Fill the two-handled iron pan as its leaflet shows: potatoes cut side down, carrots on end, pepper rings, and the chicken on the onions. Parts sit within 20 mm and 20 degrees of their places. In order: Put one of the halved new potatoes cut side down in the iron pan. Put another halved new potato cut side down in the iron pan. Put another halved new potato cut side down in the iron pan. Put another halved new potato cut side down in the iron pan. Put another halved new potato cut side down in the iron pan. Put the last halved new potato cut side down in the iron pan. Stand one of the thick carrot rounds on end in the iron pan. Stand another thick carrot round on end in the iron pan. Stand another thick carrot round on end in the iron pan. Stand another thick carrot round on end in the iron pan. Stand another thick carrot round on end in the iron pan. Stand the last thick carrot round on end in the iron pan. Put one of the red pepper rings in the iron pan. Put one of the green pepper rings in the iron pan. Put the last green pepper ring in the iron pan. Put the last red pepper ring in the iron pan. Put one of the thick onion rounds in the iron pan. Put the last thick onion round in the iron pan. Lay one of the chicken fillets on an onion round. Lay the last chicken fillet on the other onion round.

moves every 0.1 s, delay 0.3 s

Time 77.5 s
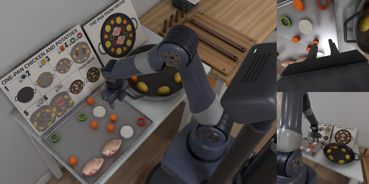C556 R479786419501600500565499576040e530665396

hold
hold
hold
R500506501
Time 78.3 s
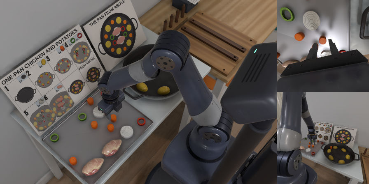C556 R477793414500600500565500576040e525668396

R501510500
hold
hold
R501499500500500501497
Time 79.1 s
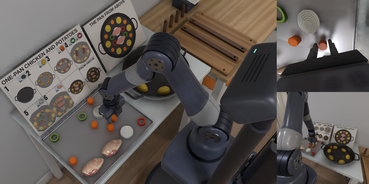C556 R477801414500600500565500576034e520671398

hold
R501499501500500500497
hold
R501500500500500500497
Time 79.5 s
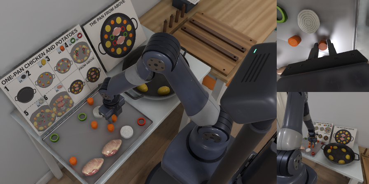C556 R477801414500600500565500576028e520671398

hold
R501498500500500500497
R501490500500500500497
R501480500500500501497
R501471500
R501468500500500500497
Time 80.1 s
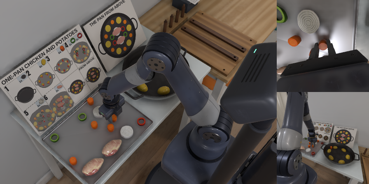C556 R477799414500600500565500576028e521670397

R501479500
hold
hold
hold
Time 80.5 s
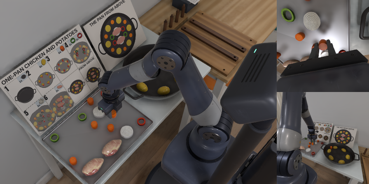C556 R477788414500600500565500576028e529665394

R505492504
R512486510
R525485520
R535488528
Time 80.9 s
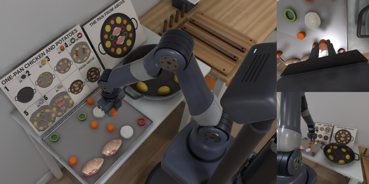C556 R477787415500600500565500576028e530664394

R540493533
R541496534
R542498535
R542500534
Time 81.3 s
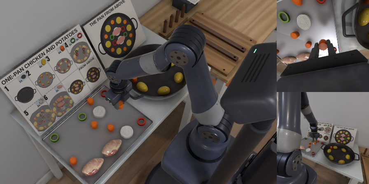C556 R491782426499600500565500576028e540660397

R542504534
R541508534
R534520528
R526531521
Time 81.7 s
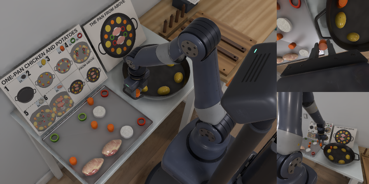C556 R509782440499600499565501576028e548658402

R514535512
R505532504
R501523500
R500513500501500500507
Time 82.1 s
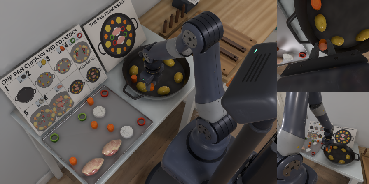C556 R520793450500600499565501576028e547663413

R501506500
hold
hold
R500499499
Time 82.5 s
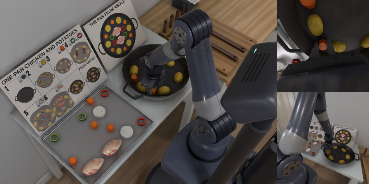C556 R520800450500600500565500576035e543667418

hold
hold
hold
R501490500
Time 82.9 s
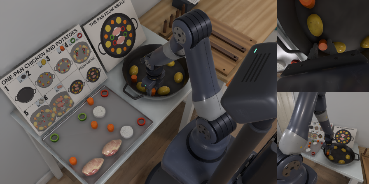C556 R520801450500600500565500576035e543667418

R499480500
R492469498
R483463496499500500507
R469470493
R457483491
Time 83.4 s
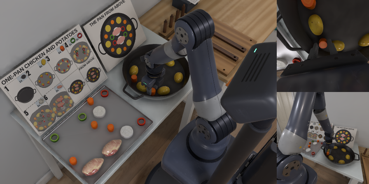C556 R519793449500600500565500576035e547663412

R451493490
R450498490
R450500489
R450500489
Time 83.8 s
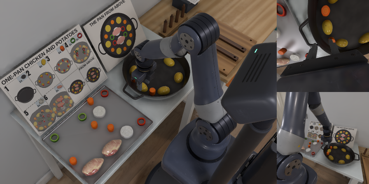C556 R502784446500600500565500576042e543662407

R450500489
R451500490
R451501490
R451503490
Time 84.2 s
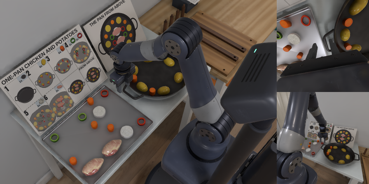C556 R479784442500600500565500576042e530668407

R455507490
R461511491
R473512494
R488511498
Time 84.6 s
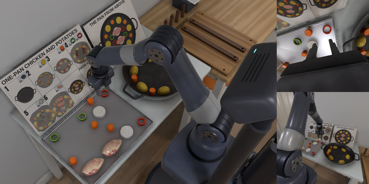C556 R458785438501600500565500576042e518676406

R497506500
R500501500
hold
hold
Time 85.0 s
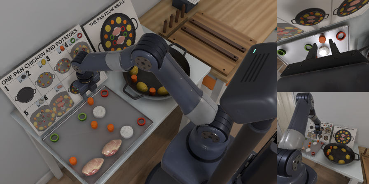C556 R450790436500600500565500576042e512682407

R501507500
R501514499
R502519499
R502521500
R501517500
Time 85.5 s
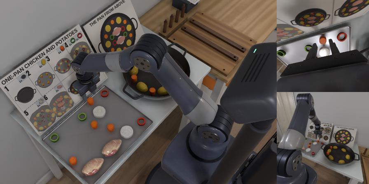C556 R450793436500600500565500576042e511683407

R501510500
R501503500
hold
hold
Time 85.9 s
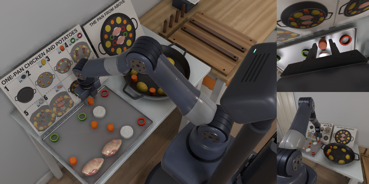C556 R450800436500600500565500576042e508687408

R502499500500500500497
hold
R501499500500500500497
hold
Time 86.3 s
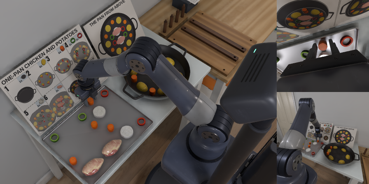C556 R450801436500600500565500576039e508687408

R501499499500500500497
hold
R501499500500500500497
hold
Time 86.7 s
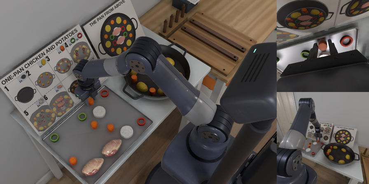C556 R450801436500600500565500576033e508687408

R501500500500500500497
hold
R501499500500500500497
hold
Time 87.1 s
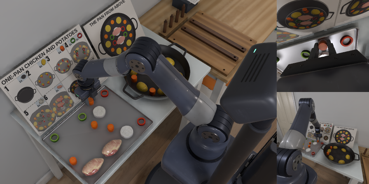C556 R450801436500600500565500576029e508687408

R501494500500500501497
R502485500500500501497
R502475500500500500497
R501467500
R501472500
R501486500
